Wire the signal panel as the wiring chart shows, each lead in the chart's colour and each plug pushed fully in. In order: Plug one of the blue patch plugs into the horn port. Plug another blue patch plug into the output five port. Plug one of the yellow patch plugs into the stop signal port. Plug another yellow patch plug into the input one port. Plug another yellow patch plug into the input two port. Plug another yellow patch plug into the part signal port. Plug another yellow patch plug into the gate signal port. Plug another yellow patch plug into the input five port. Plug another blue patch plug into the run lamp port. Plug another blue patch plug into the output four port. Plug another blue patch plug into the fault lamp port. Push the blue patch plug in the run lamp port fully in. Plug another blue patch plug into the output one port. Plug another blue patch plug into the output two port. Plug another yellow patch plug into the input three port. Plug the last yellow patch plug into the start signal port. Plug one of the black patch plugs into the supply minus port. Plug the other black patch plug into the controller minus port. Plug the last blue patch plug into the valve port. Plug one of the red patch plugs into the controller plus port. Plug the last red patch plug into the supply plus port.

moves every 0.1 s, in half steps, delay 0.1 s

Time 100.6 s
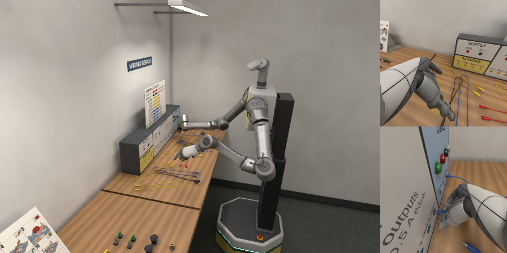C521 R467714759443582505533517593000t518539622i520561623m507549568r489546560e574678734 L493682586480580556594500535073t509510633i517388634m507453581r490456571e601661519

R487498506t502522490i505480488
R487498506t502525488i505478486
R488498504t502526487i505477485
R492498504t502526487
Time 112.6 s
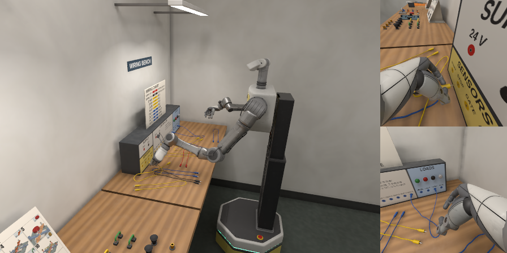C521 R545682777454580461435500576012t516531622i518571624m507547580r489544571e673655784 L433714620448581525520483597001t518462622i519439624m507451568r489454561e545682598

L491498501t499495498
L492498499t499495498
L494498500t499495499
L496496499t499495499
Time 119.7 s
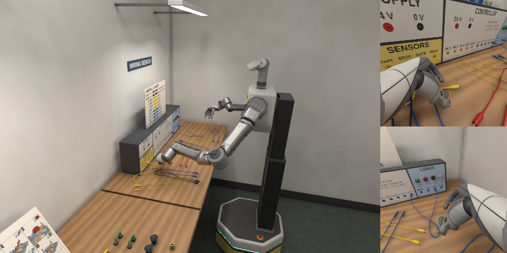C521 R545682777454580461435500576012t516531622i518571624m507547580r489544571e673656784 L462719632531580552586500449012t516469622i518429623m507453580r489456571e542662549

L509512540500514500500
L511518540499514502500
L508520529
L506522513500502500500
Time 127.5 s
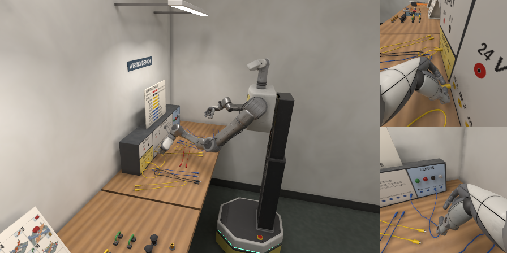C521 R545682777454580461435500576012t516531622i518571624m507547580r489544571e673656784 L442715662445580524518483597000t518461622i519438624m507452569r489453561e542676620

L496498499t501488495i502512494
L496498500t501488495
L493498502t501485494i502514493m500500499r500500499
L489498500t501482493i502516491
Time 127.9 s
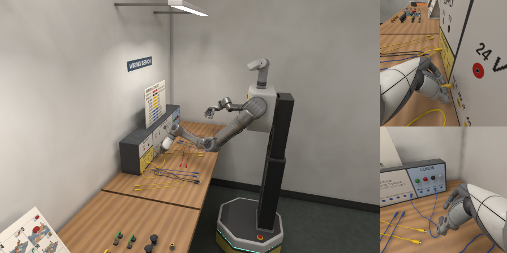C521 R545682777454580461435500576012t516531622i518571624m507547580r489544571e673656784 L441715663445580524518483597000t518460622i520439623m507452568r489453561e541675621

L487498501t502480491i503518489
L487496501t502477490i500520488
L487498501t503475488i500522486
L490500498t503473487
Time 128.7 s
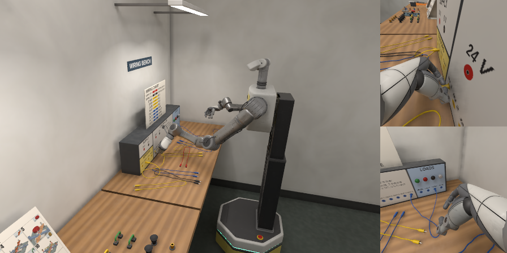C521 R545682777454580461435500576012t516531622i518571624m507547580r489544571e673656784 L439714663445580524518483597000t518460622i519440623m507452568r489453560e540674623

Lt504473486
L497500497t503473486m500499500
Lt503473486
L494500498t503473486
L492500499t503473486
Lt503473486
Lt503473487
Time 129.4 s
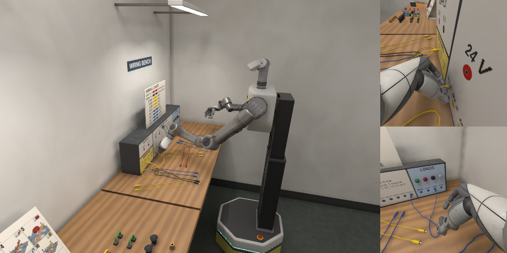C521 R545682777454580461435500576012t516531622i518571624m507547580r489544571e673656784 L438714664445580524518483597000t518460622i519440623m507451568r489453560e539673623

Lt503473486
Lt503473486
Lt503473486
Lt503473487i505522486
R500500496500498500500 Lt503479491i504517490
R494502481500488500500 L497500497t501493497i501506497
R488506463500474500500 L501500496t500501500i500499500
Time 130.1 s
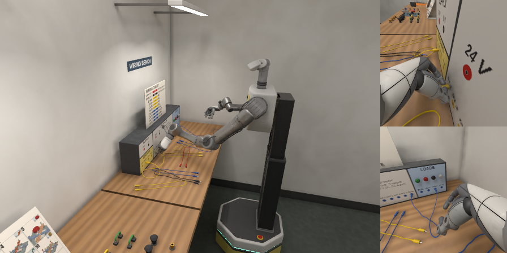C521 R544682775455580459433500574012t516531622i518571624m507547580r489544571e672655785 L438714663445580524518483597000t518461622i519440623m507451568r489453560e539673623

R479510447500462500500
R477510436500452500500 L503500497t500501500
R475512424500446500500 L503498497t500501500i500499500
R473514419500442500500 L504492495t499503500i499496500
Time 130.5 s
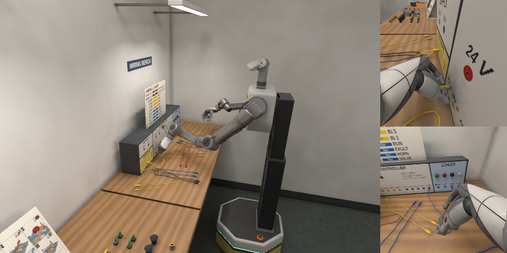C521 R539686759475580445409500542012t516531622i518571624m507547580r489544571e664646794 L439714663445580524518483597002t517463622i519438623m507451568r489453560e540674622

R473514419500440500500 L510470491t499507500i499492500m500501504r500501503e496502488
R473514419500440500500 L520450486t499507500i499492500m500502507r500501506e500508477
R473514419500442500500 L548444480500508500500t499504500m500502508r500501506e520526465
R471514419500442500500e385482517 L576444475497516501500m499500506r500501506e540542449
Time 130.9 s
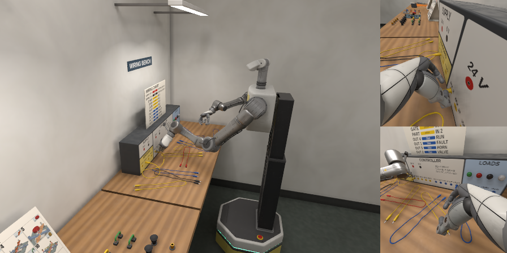C521 R534690744498580440400500504012t516531622i518571624m507547580r489544571e643635803 L444705661446580526520483596012t516469622i518430623m507453574r489455566e542677617

R472512415500440500500e382506501 L591450457497526503500m499500505r500502505e552550423
R471512412500440500500 L592460436495534502500e557550400
R469512412500440500500 L582470411493538502500m500500502r500501502e556538380
R469514412500440500500 L567474395495538502500e554524367
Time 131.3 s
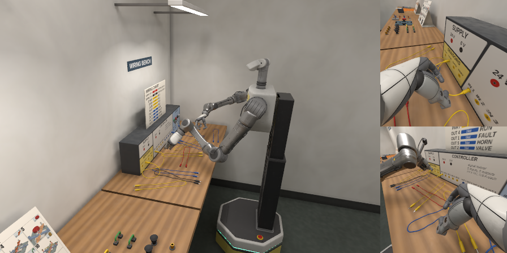C521 R528694726524580445408500460012t516531622i518571624m507547580r489544571e618640801 L463696648451580535543487589012t516470622i518429623m506453579r489457571e554688595

R470512410500440500500 L557474389494538504500m500500501e555510358
R472514410500440500500 L555474386494538504500e558496351
R471514412500442500500 L554474384496540505500e566480347
R472514410502442501500 L554474384496540505500e574464346
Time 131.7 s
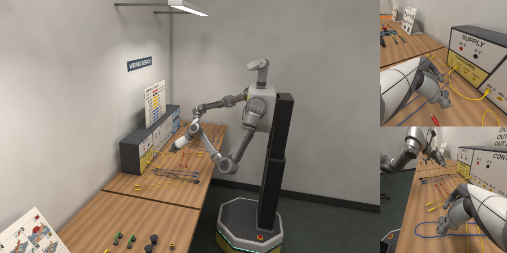C521 R522698707546579460435500424012t516531622i518571624m507547580r489544571e591648788 L475691624460580544567493574012t516470622i518429623m506453580r489457571e568687563

R473518411502442501500 L554472384496540505500e583444347
R474524416502442501500 L555472386498538506500e590426350
R477538423501442503500 L555472386498538506500
R483552436501444503500 L553474392498538506500
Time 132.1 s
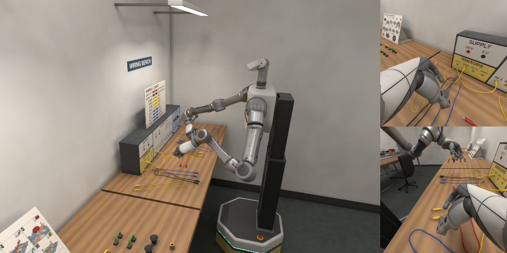C521 R517704690559580485475500403012t516531622i518571624m507547580r489544571e566651766 L487686599471580552586497551012t516470622i518429623m506453580r489457571e588672530

R491558460500452500500 L544476412500532506500
R496556482502466501500 L533480435500524504500
R500546496501482503500 L519488467499512502500
R501532503
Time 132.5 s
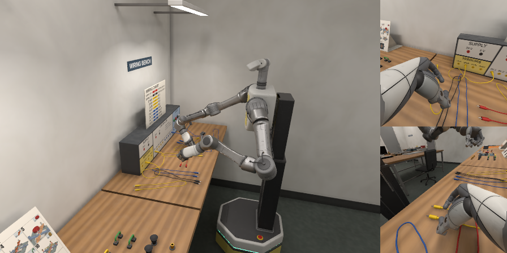C521 R516716684561579501502500400012t516531622i518571624m507547580r489544571e556653747 L494682585479580557594500535012t516470622i518429623m506453580r489457571e601654514

R502516505
R502504501
R503500499
hold
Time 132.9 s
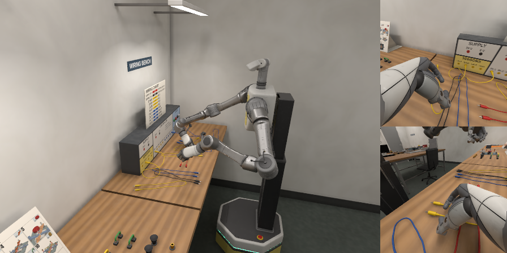C521 R515718684560580501502500400012t516531622i518571624m507547580r489544571e556654746 L494682585479580556594500535012t516470622i518429623m506453580r489457571e602654514

hold
hold
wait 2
R501498503 L503496503
hold
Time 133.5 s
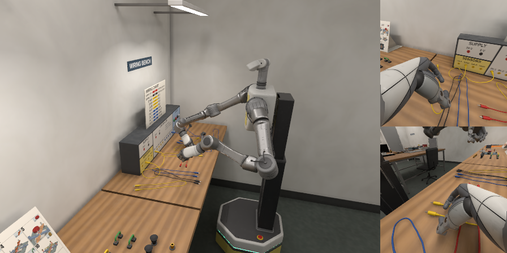C521 R515719685560580501502500400012t516531622i518571624m507547580r489544571e556654746 L494682585479580556594500535012t516470622i518429623m506453580r489457571e601654514

L503498503
hold
R503498503
hold
R511498500
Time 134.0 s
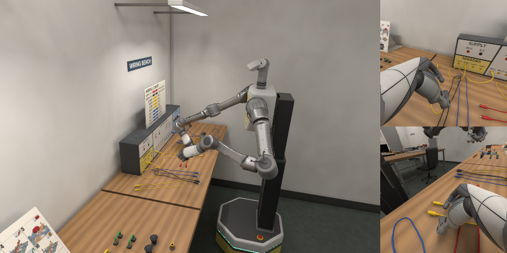C521 R515719685560580501502500400012t516531622i518571624m507547580r489544571e556654746 L494682585479580556594500535012t516470622i518429623m506453580r489457571e601654514

R526502495
R539508493
R546512492
R541518492
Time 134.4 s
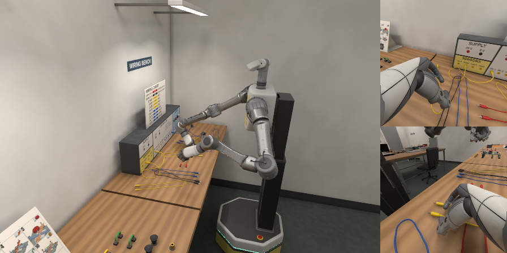C521 R522720683560580501502500400012t516531622i518571624m507547580r489544571e560657751 L494682585479580557594500535012t516470622i518429623m506453580r489457571e601654514

R527522497
R513524499
R504520500
R502516501
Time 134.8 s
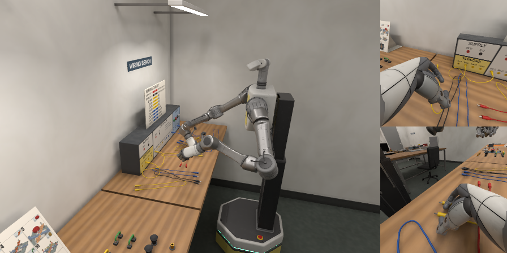C521 R526725682560580501502500400012t516531622i518571624m507547580r489544571e563660750 L494682585479580556594500535012t516470622i518429623m506453580r489457571e601654514

R504508501
R504504501
Rt500501500i500499500
Rt501504500i501495500
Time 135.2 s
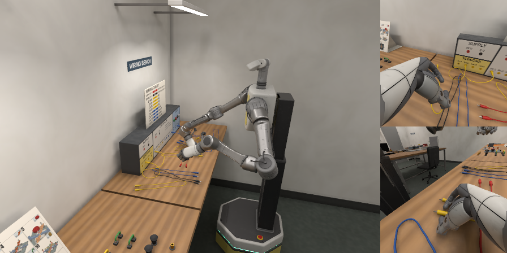C521 R526727682560580501502500400012t516531622i518571623m507547580r489544571e563661750 L494682585479580556594500535012t516470622i518429623m506453580r489457571e601654515

hold
Ri500495500
Rt500504501i500496501
Ri500496501
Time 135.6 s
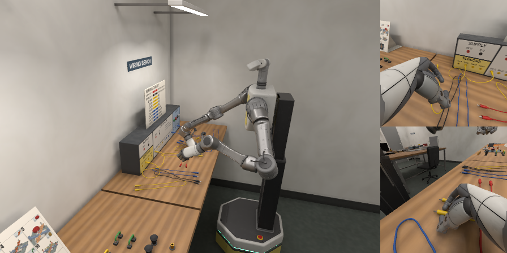C521 R526727682560580501502500400006t517535622i519566623m507547580r489544571e563661749 L494682585479580556594500535012t516470622i518429623m506453580r489457571e601654515

Rt500504500i500495500
Rt501505500i501495500
Rt500501500i500498499
Rt500505498i501494497m500500499r500500498
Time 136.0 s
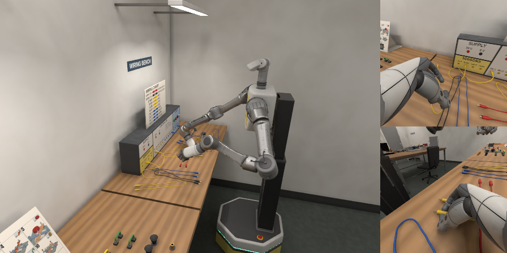C521 R526727682560580501502500400001t518538622i519563624m507547580r489544571e563661749 L494682585479580556594500535012t516470622i518429623m506453580r489457571e601654515

Rt501509497i502490495m500500496r500500497
Rt501512496i502488494r500500497
Rt501512496m500500497r500500497
Rt501511496m500500497r500500497
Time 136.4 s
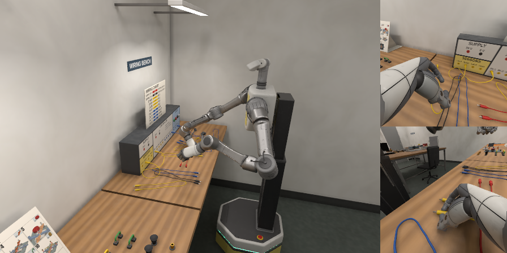C521 R526727682560580501502500400000t518539622i519561623m507547576r489544568e563661750 L494682585479580556594500535012t516470622i518429623m506453580r489457571e601654515

R502498501t501511496m500500497r500500497
R502488501t501511497m500500497r500500497e494490504
R504474501t501508497i502492496m500500497r500501497
R504454501500506500500t500505499i501496498m500500497r500501497
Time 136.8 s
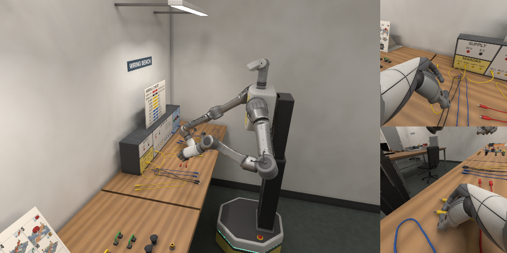C521 R526725682560580501502500400000t518539622i519561623m507547573r489544564e562659751 L494682585479580556594500535012t516470622i518429623m506453580r489457571e601654514

R504434501500514500500t500505499m500500497
R501410503500530500500i500494498m500501498r500501498
R499390504500550500500t501507498i501493497m500501498
R494380504498562499500t501508497i502492496r500501499e547464590
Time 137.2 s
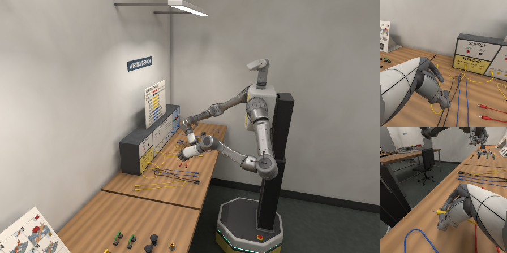C521 R525706682558580488479501402000t518539622i519562624m507548569r489546561e568654765 L494682585479580557594500535012t516470622i518429623m506453580r489457571e601654514

R490378503496564499500t501509496i502491495m500501499
R482382502494562493500t501510496i502490495r500501499
R475388499489562485500t501511496i501489494
R467394496482560480500t501511496
